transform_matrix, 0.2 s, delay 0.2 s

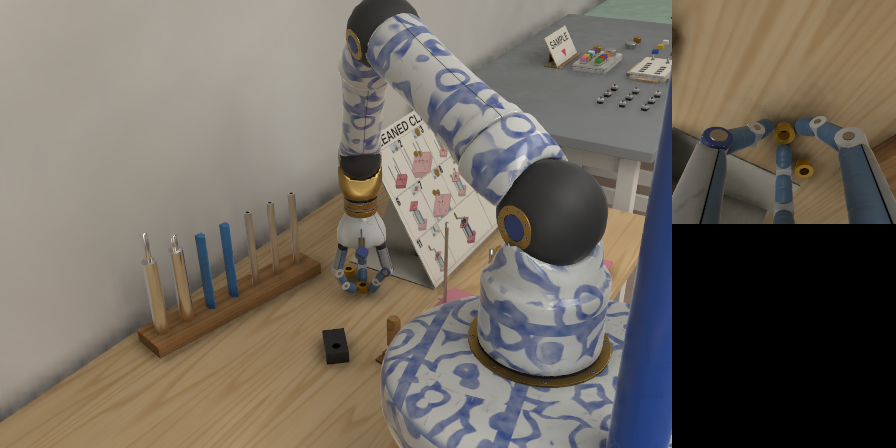R 434 -337 21, 1 1 -100, 99 -10 1, 28, tips 0 -21 146, 20 12 146, -19 11 147. Base. Camera -45 716 785, 39 -78 -48, -90 -42 -5
matrix: 0.105 0.994 0.010 0.434 0.994 -0.105 0.007 -0.337 0.008 0.009 -1.000 0.021; gripper: 0.028; thumb: 0.000 -0.021 0.146; index: 0.020 0.012 0.146; middle: -0.019 0.011 0.147
base: 0.000 0.000 0.000

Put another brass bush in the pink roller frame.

matrix: 0.105 0.994 0.010 0.434 0.994 -0.105 0.006 -0.338 0.007 0.009 -1.000 0.021; gripper: 0.006; thumb: 0.000 -0.015 0.147; index: 0.015 0.009 0.146; middle: -0.013 0.008 0.147
